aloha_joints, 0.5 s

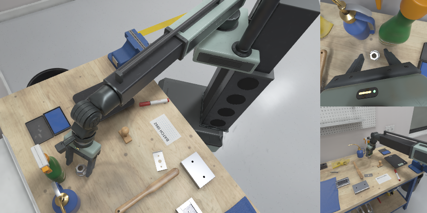R joints -59 272 5 -69 -13, 486 771 55, 12 35 -93, 95 -32 0, 71. Torso joints 693. Camera 272 966 910, -2 -51 -86, -98 -17 12
[-1.032, 0.272, 0.088, -1.199, -0.233, 0.64, 0.693]

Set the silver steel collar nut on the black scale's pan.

[-1.032, 0.272, 0.088, -1.198, -0.234, 0.64, 0.664]
